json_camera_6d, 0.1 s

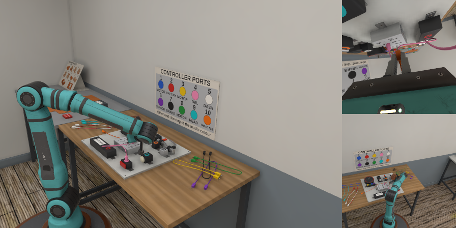R -216 138 1437, -47 23 85, -84 16 -51, 12. Base. Camera 725, 3 -94 -33
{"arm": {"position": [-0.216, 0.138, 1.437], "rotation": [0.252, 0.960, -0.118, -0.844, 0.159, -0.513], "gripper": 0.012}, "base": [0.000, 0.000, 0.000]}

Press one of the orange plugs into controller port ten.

{"arm": {"position": [-0.224, 0.158, 1.455], "rotation": [0.254, 0.959, -0.123, -0.844, 0.158, -0.512], "gripper": 0.000}, "base": [0.000, 0.000, 0.000]}
